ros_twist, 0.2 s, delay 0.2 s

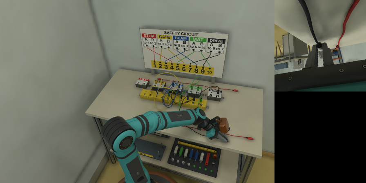R 423 -389 26, -1 -76 -65, 100 -1 0, 12. Base. Camera -440 -353 1150, 66 38 -66, 39 -91 -14

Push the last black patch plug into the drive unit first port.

twist: {linear: {x: -0.002, y: 0.033, z: 0.142}, angular: {x: 0.00, y: -0.03, z: 0.00}}
gripper: {position: 0.000}
cmd_vel: {linear: {x: 0.000, y: 0.000}, angular: {z: 0.00}}
